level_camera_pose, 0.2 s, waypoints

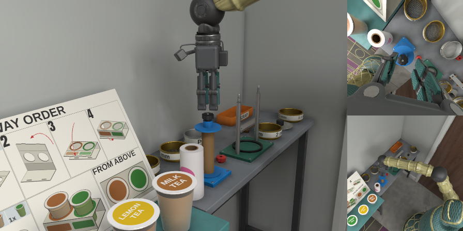R 85 241 859, 1 100 -1, 22 1 98, 45. Camera 462, -1 31 95, 100 4 0
R521560465501600499522501598045

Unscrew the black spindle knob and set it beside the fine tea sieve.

R520563463501600499522501598045
